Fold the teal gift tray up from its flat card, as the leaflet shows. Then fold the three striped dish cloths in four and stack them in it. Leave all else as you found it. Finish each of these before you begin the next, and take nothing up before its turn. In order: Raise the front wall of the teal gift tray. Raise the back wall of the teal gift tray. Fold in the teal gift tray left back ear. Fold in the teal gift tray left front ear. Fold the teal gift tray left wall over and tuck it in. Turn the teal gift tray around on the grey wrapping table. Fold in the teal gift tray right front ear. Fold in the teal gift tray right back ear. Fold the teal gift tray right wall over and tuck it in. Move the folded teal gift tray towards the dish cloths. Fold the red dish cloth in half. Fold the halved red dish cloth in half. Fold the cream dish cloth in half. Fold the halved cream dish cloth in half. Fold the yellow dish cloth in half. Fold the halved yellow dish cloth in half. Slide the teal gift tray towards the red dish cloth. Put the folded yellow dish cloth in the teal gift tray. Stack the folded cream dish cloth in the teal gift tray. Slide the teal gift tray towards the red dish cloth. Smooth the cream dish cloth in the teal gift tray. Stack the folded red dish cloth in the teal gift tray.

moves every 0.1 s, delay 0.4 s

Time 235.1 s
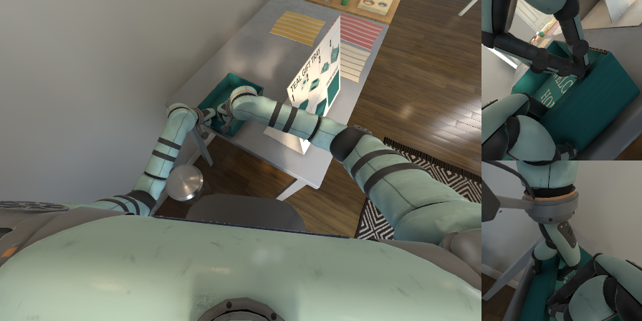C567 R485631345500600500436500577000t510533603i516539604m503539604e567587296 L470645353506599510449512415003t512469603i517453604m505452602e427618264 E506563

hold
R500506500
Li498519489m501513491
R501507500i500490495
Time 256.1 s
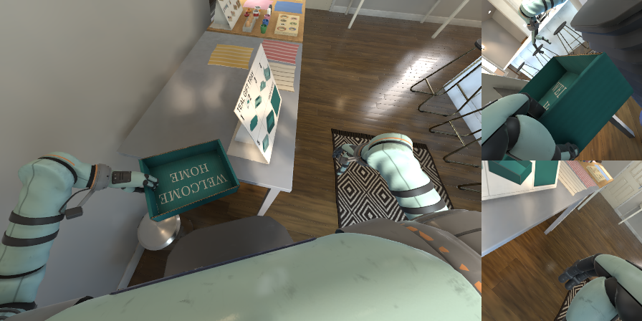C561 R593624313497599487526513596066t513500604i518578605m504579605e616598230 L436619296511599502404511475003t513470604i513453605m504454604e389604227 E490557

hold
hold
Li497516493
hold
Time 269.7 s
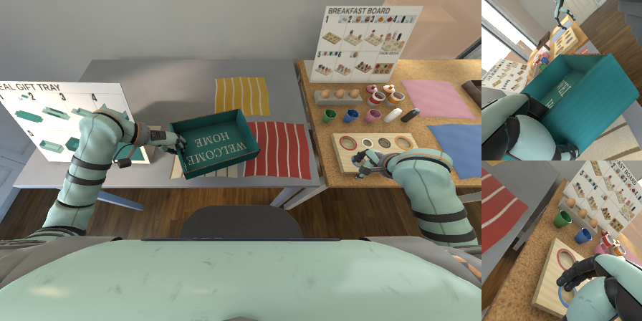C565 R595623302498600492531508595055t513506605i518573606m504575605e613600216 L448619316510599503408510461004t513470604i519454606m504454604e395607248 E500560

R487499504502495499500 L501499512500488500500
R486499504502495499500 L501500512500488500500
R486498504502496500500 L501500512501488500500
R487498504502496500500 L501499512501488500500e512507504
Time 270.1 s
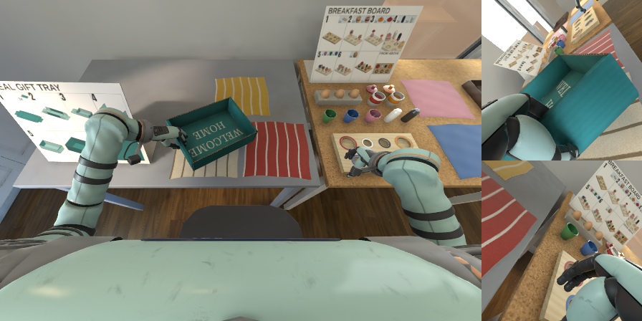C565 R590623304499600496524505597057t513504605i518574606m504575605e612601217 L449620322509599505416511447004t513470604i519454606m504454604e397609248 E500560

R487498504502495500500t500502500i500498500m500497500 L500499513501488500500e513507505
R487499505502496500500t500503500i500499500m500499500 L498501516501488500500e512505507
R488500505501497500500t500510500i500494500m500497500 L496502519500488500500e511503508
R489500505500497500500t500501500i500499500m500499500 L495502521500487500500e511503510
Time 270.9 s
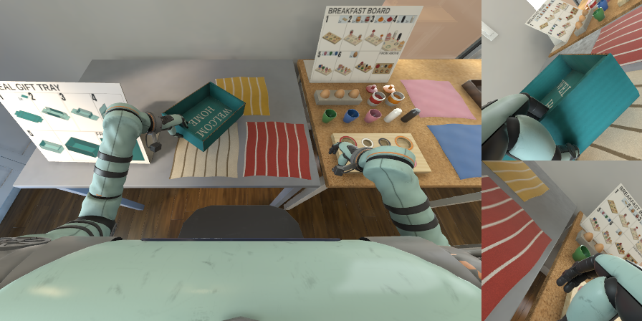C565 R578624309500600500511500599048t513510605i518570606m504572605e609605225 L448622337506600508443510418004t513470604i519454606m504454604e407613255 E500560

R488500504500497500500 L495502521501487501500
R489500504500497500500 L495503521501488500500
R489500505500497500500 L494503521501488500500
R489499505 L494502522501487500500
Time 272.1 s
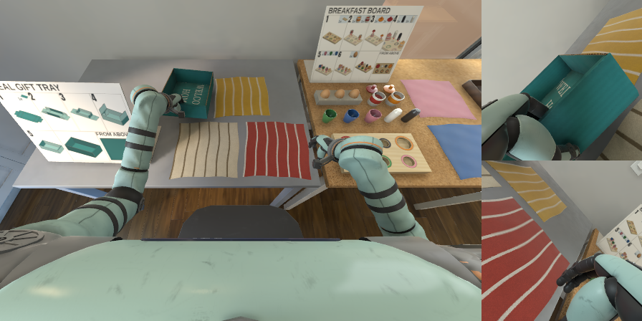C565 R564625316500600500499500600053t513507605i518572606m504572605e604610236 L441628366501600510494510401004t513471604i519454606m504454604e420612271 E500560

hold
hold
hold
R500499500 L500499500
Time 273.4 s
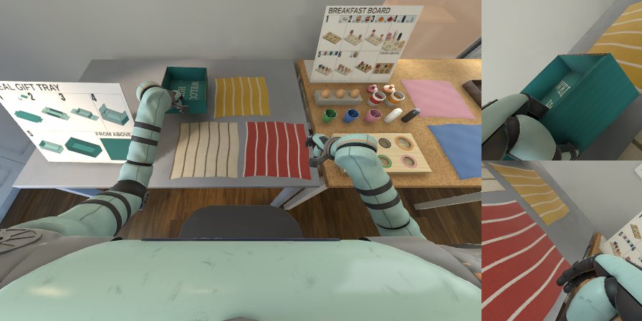C565 R562626317500600500497500600053t513507605i518572606m504572605e603610238 L439629370500599510503510401004t513471604i519454606m504454604e423610275 E500560

L491511518504502500500t505479491i497514493m499506496
L494509511
L497507503
L499507499500500500500
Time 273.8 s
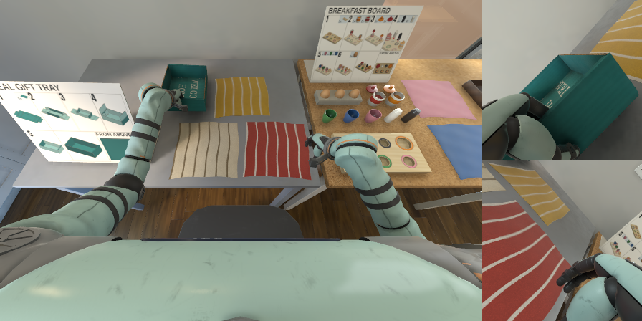C565 R562626317500600500497500600053t513507605i518572606m504572605e603610238 L436634379500599515500515401004t513471604i519454606m504454604e421607278 E500560

L499507499t503481492m501504499
L499506500500500500500
L499506500499500500500t499481492i503516493m501502500
L500507499
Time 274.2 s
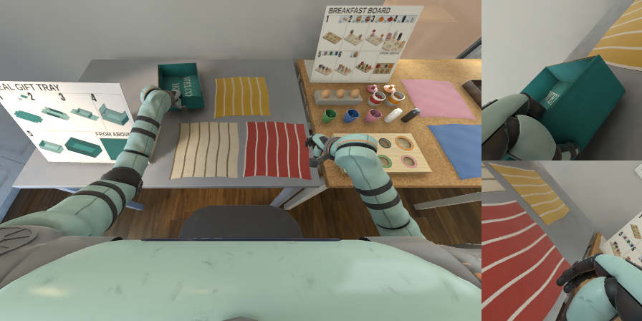C565 R562626317500600500497500600053t513507605i518572606m504572605e603610238 L434639384500598518498518402003t515470604i514452605m503455602e420605281 E500560

L500506499
L499503499500500500500
Lt498481492i503516493
L500498499
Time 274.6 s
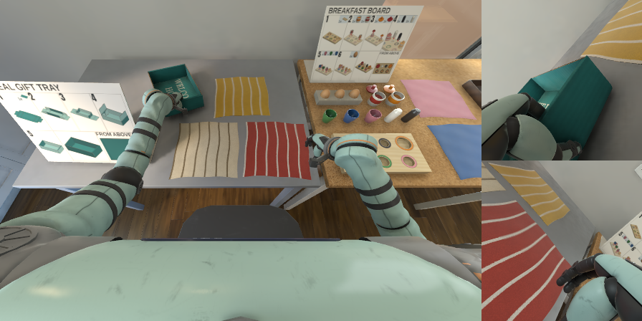C565 R562626317500600500497500600053t513507605i518572606m504572605e603610238 L433643385501599517498517401002t517469604i513453605m504456603e421605282 E500560

Lt497481492
hold
hold
Lt497481492m500504498
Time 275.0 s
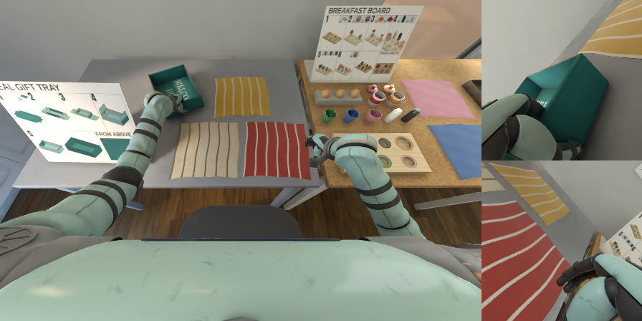C565 R562626317500600500497500600053t513507605i518572606m504572605e603610238 L433645385501599516498516401003t517469604i514453605m504456603e421605282 E500560

hold
hold
L501498499499500500500t498490497i501508497m500502499
Lt501500500i500499500m500501500
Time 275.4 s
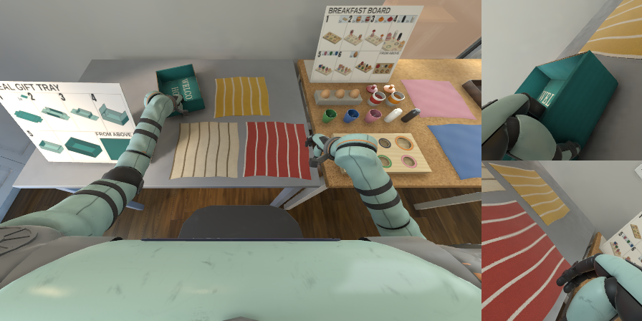C565 R562626317500600500497500600053t513507605i518572606m504572605e603610238 L433645385501599516498516401003t515470604i516452606m504455603e421605282 E500560

L500498499t501501500m500499500
Lt500501500i499498500m500498500
Lt500501500i499498500m500498500
Lt500502500i500497500m500497500
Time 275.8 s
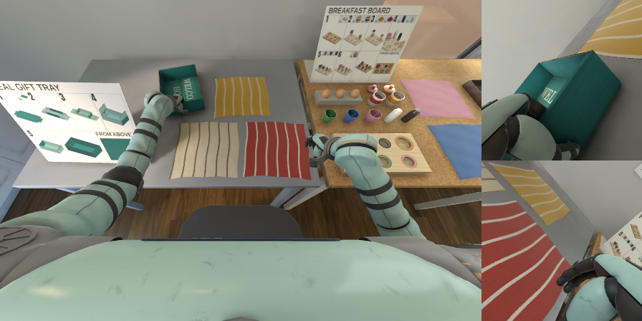C565 R562626317500600500497500600053t513507605i518572606m504572605e603610238 L433645385501599515498515401004t515470604i517452606m504455604e421605282 E500560

Lt499508500i500491500m500491501
Lt498510500i501490500m500488501
Lt498508500i501492500m500490501
Li502496500
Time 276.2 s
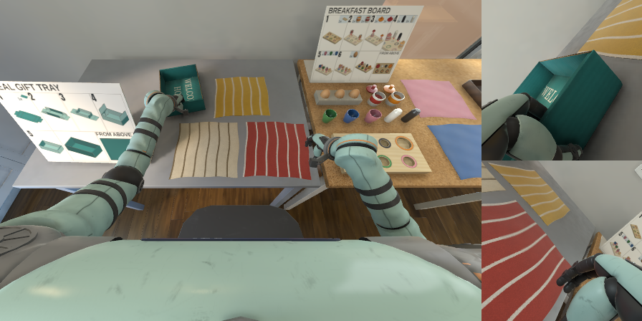C565 R562626317500600500497500600053t513507605i518572606m504572605e603610238 L433645384501599515498515401008t515472604i516450606m504453604e421605282 E500560

Lm500497500
hold
Lm500499500
Lt499500500
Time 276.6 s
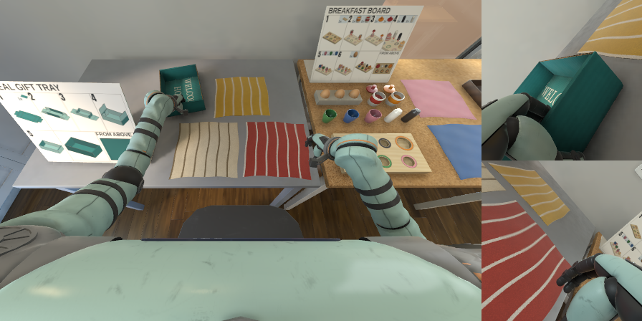C565 R562626317500600500497500600053t513507605i518572606m504572605e603610238 L433645385501599515498515401028t514481604i516440606m504441605e421605282 E500560

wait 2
L500486497
L500474496
L500471496
L499471496
L499470496
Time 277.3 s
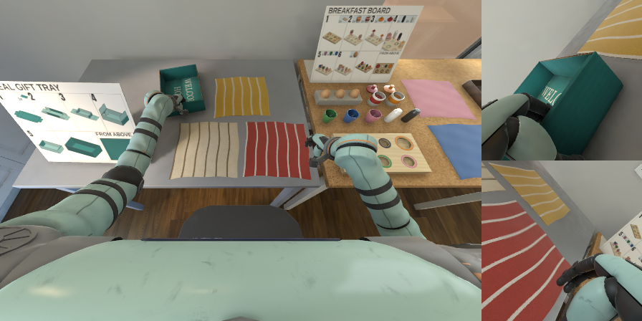C565 R562626317500600500497500600053t513507605i518572606m504572605e603610238 L433645384501599515498515401031t513482604i518439606m504439605e421605282 E500560

L501472494t500502500i500498499m500498500
L509481485499501500500t500508500i500492499m500492500
L517489475499502500500t500511500i500489500m500489500
L520493471499502500500
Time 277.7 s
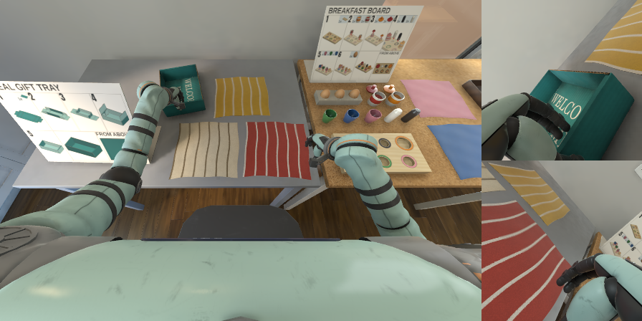C565 R562626317500600500497500600053t513507605i518572606m504572605e603610238 L433634383501599516498516401031t513482604i518439606m504439605e420604282 E500560

L522494470498502500500
L522494470497502500500
L521495470497502500500
L521495470498502500500
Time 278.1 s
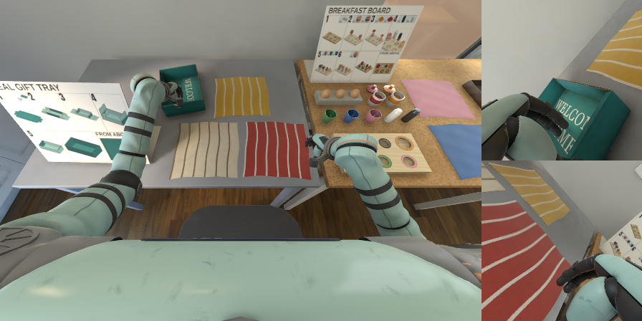C565 R562626317500600500497500600053t513507605i518572606m504572605e603610238 L437625377501599515497515401043t513488605i518432605m504432605e420607279 E500560

L522494470498502500500
L521494470497502500500e508507488
L520494473498502500500e499503492
L512496483e496501496
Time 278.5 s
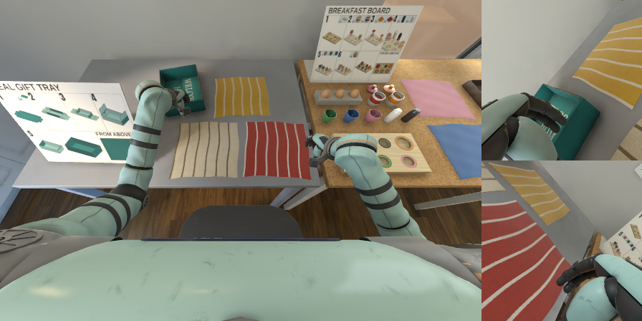C565 R562626317500600500497500600053t513507605i518572606m504572605e603610238 L446623364501599512494512401053t513493604i518428606m504428605e424612272 E500560

L503499494e498500500
hold
L500499499499500500500
hold
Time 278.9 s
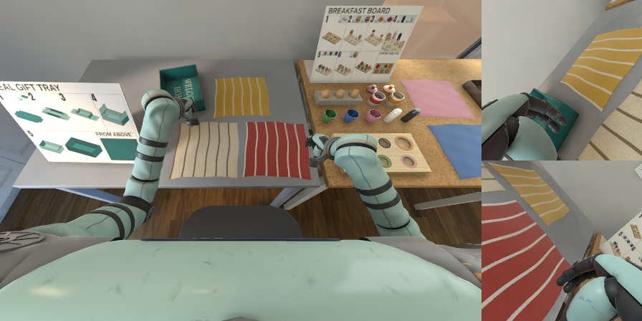C565 R562626317500600500497500600053t513507605i518572606m504572605e603610239 L456621352501599510491510401053t513493604i518428606m504428605e426616266 E500560

hold
R500501497t500502500i500498500m500497500 L512503490499500500500t500496500i500502500m500503500
R500504495500501500500t500507500i500493500m500495500 L524507481t500494500i500508500m500505500e506504491
R501505494t500509500i500491500m500495500 L527508477499500500500i500504500e501503491
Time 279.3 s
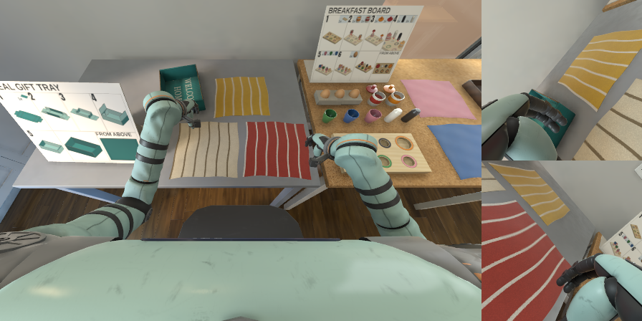C565 R562626317500600500497500600053t513507605i518572606m504572605e603610238 L457621350500600509491509401053t513493604i518428606m504428605e426616266 E500560

R501505494500501500500t500503500i500496500m500495500 L527509477498500500500t500495500i500505500m500505500e504504491
R501505494t500503500i500496500m500495500 L526509478t500496500i500504500m500505500e503503494
R500505494500501500500m500499500 L526508478498500500500t500499500i500501500m500502500e503502496
R501505494500502500500t501510498i500492498m500498499 L526509478t500495499i500504499m500501500e502501498
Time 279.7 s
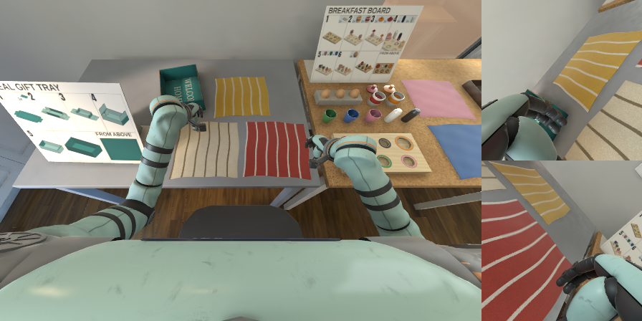C565 R562627316500600500498500600046t513510605i518568606m504569605e603610236 L463623345500600508491508401045t513490604i518432606m504431605e427617263 E500560

R501505495t500501500i500499500m500499500 L527509478498500499500t500499500i500502500m500502500e503501498
R500505495501501500500t500501500m500498500 L527508477497500499500t500495500i500505500e503501500
R500505494501502500500t499497500 L526508477t501487498i500509499m500505499e506501500
R501505494t500499500 L526508478498500500500t500501500i500499500m500501500e506500502
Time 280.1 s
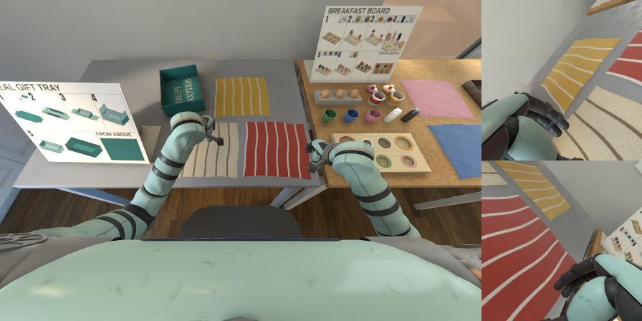C565 R563630314500600500500500600037t513514605i518563606m504565605e602611232 L475627335500600506492506401038t513486604i518436606m504436605e429618260 E500560

R501505494500501500500i500501500 L526508478498500500500t500504500m500499500e504498506
R501505494500501500500 L526508478498500500500e506499505
R500506495500501500500 L525510479498499499500e513502499
R500509495 L522511482e514503494
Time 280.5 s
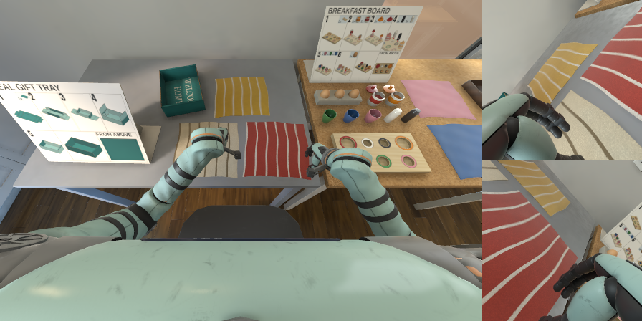C565 R563633312500600501502499600033t513517605i518562606m504563605e602611230 L486631327500600503492503400028t513480604i518441605m504438605e430619260 E500560

R500513495 L518513485499499500500e511503494
R499514496 L516515487500498500500
R499515497 L514516489500498499500
R499514498 L509515493
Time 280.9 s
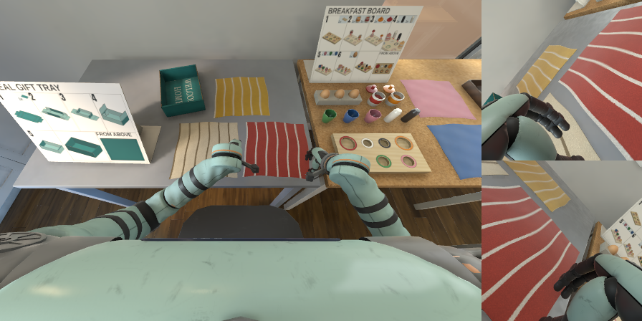C565 R564637310499600500503500600034t513516604i518563606m504563605e602610225 L499637316500600501493501400034t513484604i518437605m504437605e435619260 E500560

R499513499 L502513497
R499507499 L499507500500500500500
L499501500
hold
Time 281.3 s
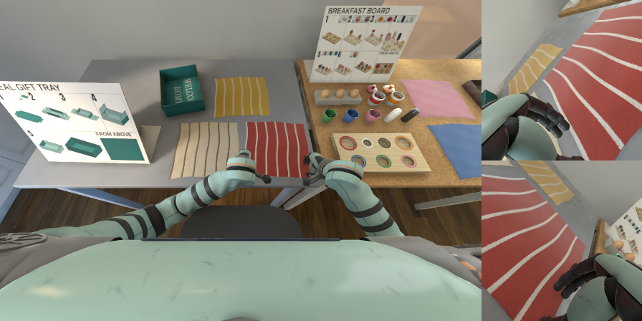C565 R564644309500600500503500600034t513516604i518563606m504563605e601610222 L506644311500600500496500400034t513484604i518437605m504437605e438620259 E500560

hold
hold
hold
R498498499 L498498499
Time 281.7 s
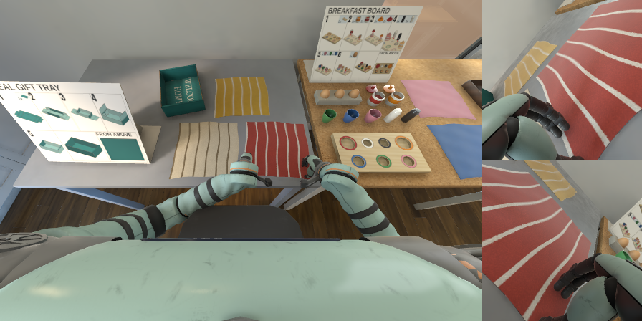C565 R564647309499600500503500600034t513516604i518563606m504563605e601610222 L506647311500600500496500400034t513484604i518437605m504437605e438620259 E500560

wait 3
L499499500
R500499499 L499501500
R499500499 L499502499
L500501499
R499499499 L500501499
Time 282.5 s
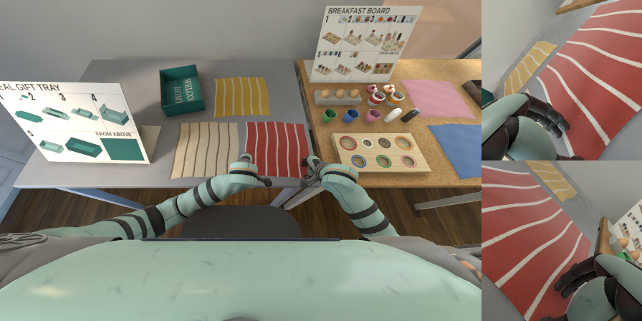C565 R563647309499600500503500600034t513516604i518563606m504563605e601610222 L506647311500600500496500400034t513484604i518437605m504437605e438620259 E500560

L499501499
R500500500t500502500i500497500 L499502499t500499500i500501500
Rt501509499i500493499m500497500 Lt501489499i500507499m500503500
Rt500503500i500497500m500499500 Lt502479495i500514497m500506499
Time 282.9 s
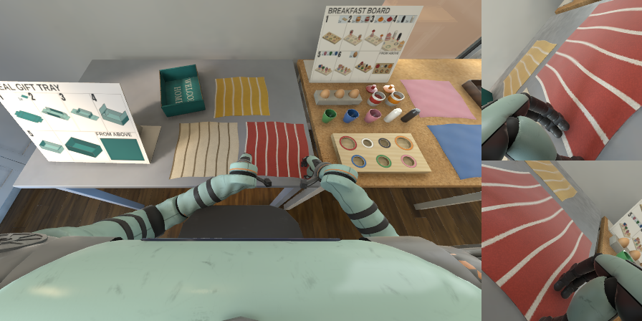C565 R563647309499600500503500600034t513516604i518563606m504563605e601610222 L506648311500600500496500400034t513484604i518437605m504437605e438620259 E500560

R499499499t499500500i500501500m500498500 L499501499t502474492i499518495m500509498
Rt499499500i499500500m499500500 Lt502479493i499515496m500509498
R499499499t500504499i500496499m500499500 L499500499t500491497i500508498
Rt500501500i500499500m500498500 L499500499t500500501i500503501m500502501
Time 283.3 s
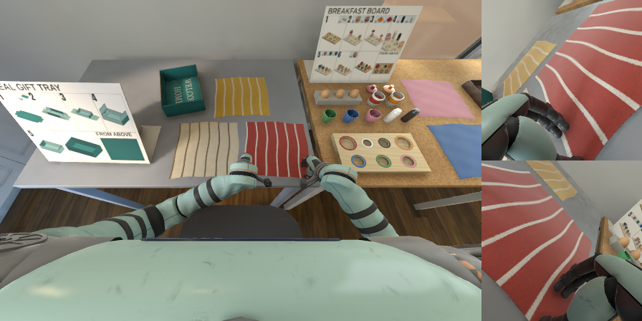C565 R563648309499600501503500600027t513520604i518558605m504561605e601610222 L506648312500600501496501400028t513480604i518440605m504438605e437620259 E500560

R499499500t500504500i500497500 L499501499t499503502i500502500m500500501
R500499500t501510498i500494499m500496499 Lt499504502i500501500m500500501
R500500499t500498500i500501500m500499500 Lt499505502i500500501
Rt500498500i500501500 Li500499501m500499501
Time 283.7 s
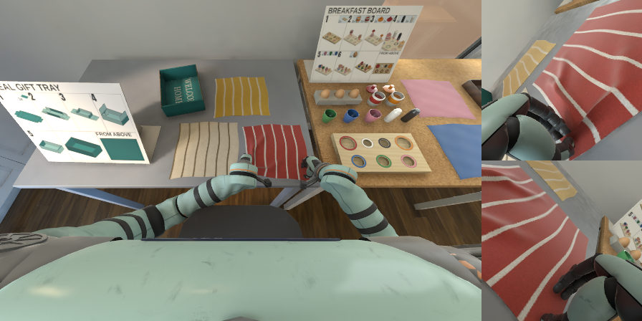C565 R563648309499600500503500600025t513522604i518557605m503561605e601610221 L506649311500600500496500400001t514463600i517451603m504448603e437620259 E500560

Rt500505499i500496499m500498500 Lt499507502i500496501m500498501
Rt501515496i500489497m500495499 Lt499509502i501493501m500496501
R499500500t502518494i500487496m500494498 Lt500510503i501492502m500496502
Rt501510497i500493498m500496499 L499501500t500510502i501493502m500496502
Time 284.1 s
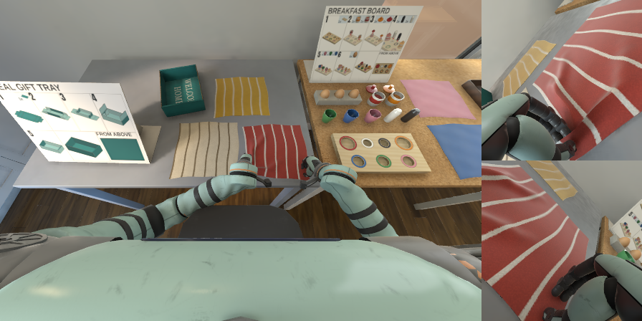C565 R563648309499600501503499600016t513527603i518554605m504558605e601610222 L506649311500600500496500400003t513466602i517452603m504448603e437620259 E500560

Rt499486504i500510503m500503502 Lt500510502i500494502m500496502
R499499500t499487504i500508503m500502502 Lt500505501i500498501m500500501
Rm500502502 L499501499i500499501
Rt499497501m500502501 Lt500501500
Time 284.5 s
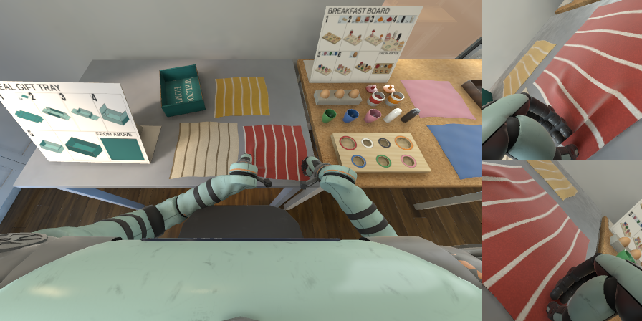C565 R563649309500600501503499600002t514536601i518546602m504554604e601610222 L506649312500600500496500400011t513471603i518448604m504446604e437620259 E500560

R500501500t500507499i500496499m500499500 Lt501490498i500506498m500503499
Rt501516495i499490497m500496499 Lt502480493i499513495m500507497
R500500500t502521492i499487495m500494498 Lt503474489i499517493m500508496
Rt502519491i499488495m500493498 Lt502481491i499512495m500507497
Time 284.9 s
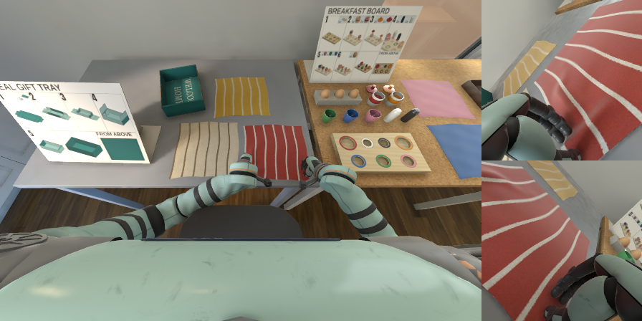C564 R563648309499600501503499600013t513528603i518552605m504553605e601610222 L506648312500600500496500400018t513476604i518446606m504445605e438620259 E500560

Rm500495498 Lt502485494m500504499
Rt500488504i501504502m500502502 Lt502485493
Rt501495503i501501501m500502502 Lt502484493i500511496m500505499
Rt502505498i500494498m500499500 Li500512495m500506498
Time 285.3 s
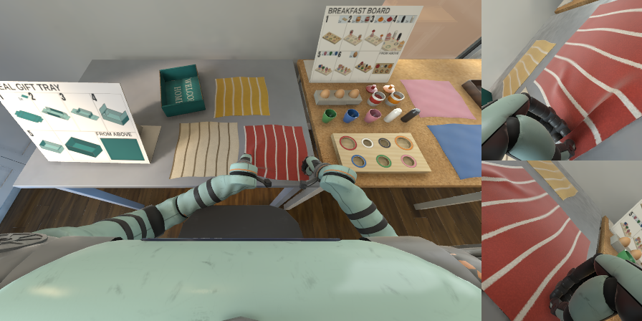C565 R563649309499600500503500600000t513539600i517546603m504549603e601610222 L506649311500600500496500400000t514464601i517453603m504451603e437620258 E500560

Rt503519492i499488495m500494498 Lt502484492i500513495
Rt503518492 Lt502483492m500506498
Rt500489503i501505502m500504502 Lt502484492
R499496500t501484504i501511502m500509502 Lt501488495i500510497m501504499
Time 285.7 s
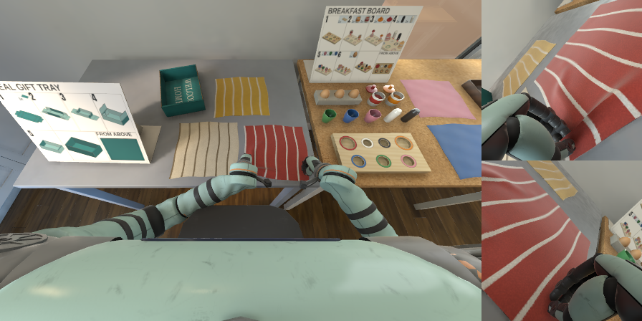C565 R563649309499600501503499600000t513536602i517546604m504548604e601610222 L506649311500600500496500400000t513464601i517453603m503452604e437620259 E500560

R499492500t501487503m500507502 Lt501491497i500508498m501503499
R499492499t500490502i501508501m500506501 Lt501493498i500506498m500502499
R498495498501501500500t500490500i500507500m500508500 Lt500495499i500504499m500501500
R497498498t500486500i500511500m500513500 Lt500498500i500502500
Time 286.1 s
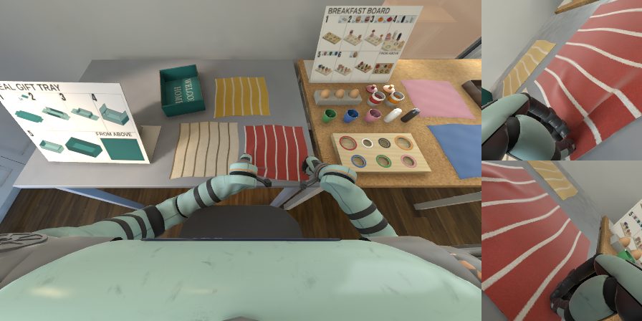C565 R563648309499600500503500600000t512537602i517547604m503547604e601610222 L506649311500600500496500400000t513464602i517453604m503453604e437620259 E500560

R497499499501501499500t500483500i500515500m500517500 Lt500499500i500501500m500501500
R497499499502501499500i500511500 Lt500501500
R497498498m500507500 Li499500500m500500501
R498498498501501500500 Lt499501500i500499500
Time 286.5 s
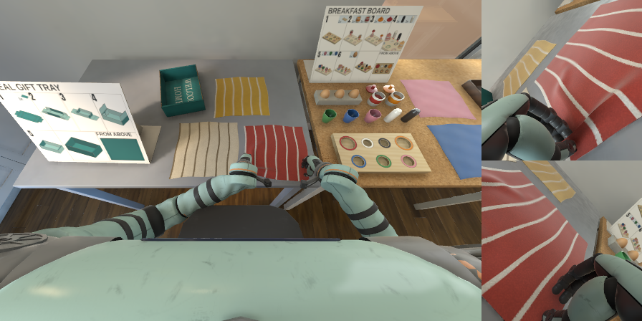C565 R563646308499600501504499600023t512522604i518558606m503557605e601611221 L506648311500600500496500400000t514465603i518453604m503452604e437620259 E500560

R498498498501501500500 Lt499501501
R497498498502501500500 Lt499501501m500499500
R497499499 Lt500502501i500499501
R497500499501501500500
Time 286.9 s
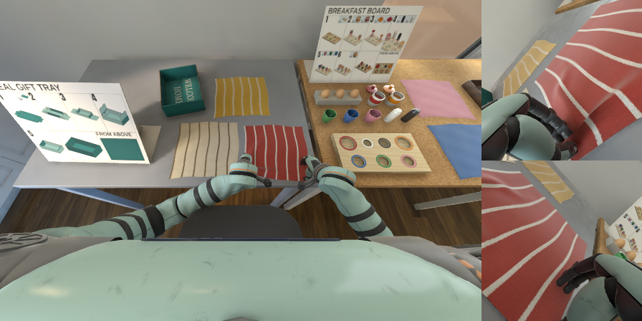C565 R562646308500600503505497600051t512508605i518571606m503571605e599611220 L506648311500600500496500400001t513467603i517453604m503452605e437620259 E500560

R498501499
hold
hold
R500499500
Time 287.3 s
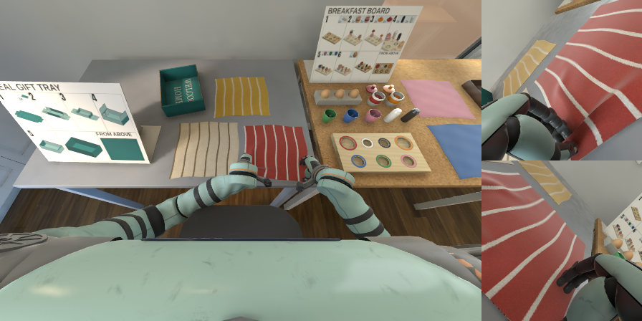C565 R561647308500600505507495600052t512507605i518571606m503572605e597612219 L506648312500600500496500400002t513467604i518453605m504452605e438620259 E500560

Lt500495499i500503499m500502500
R499500500 Lt501487495i500509497m500505499
Lt503478490i499514494m500508497
R499500499 Lt503477489i499515493m500508496
hold
R500500500 L499502499i500515493
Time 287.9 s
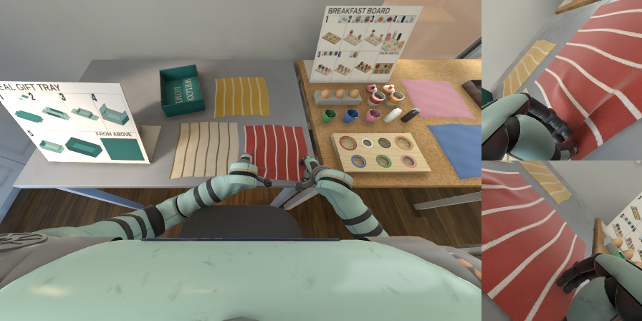C565 R561647308500600505507495600052t512507605i518571606m503572605e597612219 L506648311500600500496500400001t513466604i518454605m504453605e437620259 E500560

Lt504477489
Rt500501500m500499500 Lm501507497
R499501500t500502500
R500501501t501510500i500495500m500497500 L500501500t502477488m501508496
